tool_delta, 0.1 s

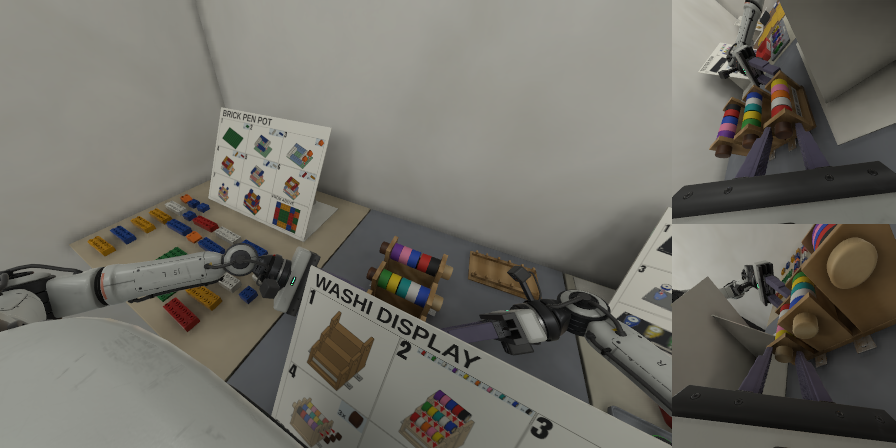R 184 453 197, -95 32 -3, 27 84 46, 43. L 43 453 280, 88 47 -6, -39 65 -65, 43. Base. Camera 514, 0 63 77, 100 0 0

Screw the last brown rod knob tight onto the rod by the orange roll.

R500500500488500484500 L498501501483500479500 B500500500
